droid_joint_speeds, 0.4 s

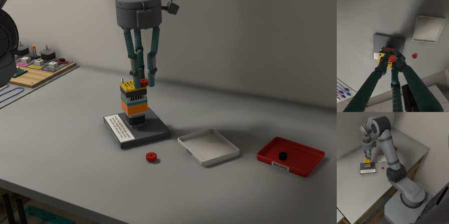R joints 3 9 32 101 -15 55 141, 583 -89 141, 0 0 -100, 22 -98 0, 23. Torso joints 817. Base. Camera -217 -584 535, 78 42 -46, 46 -89 -3

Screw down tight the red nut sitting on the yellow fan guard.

[0.10, -0.14, 0.01, -0.01, 0.01, 0.02, -0.69, 0.74, 0.000, 0.000, 0.000, 0.000]
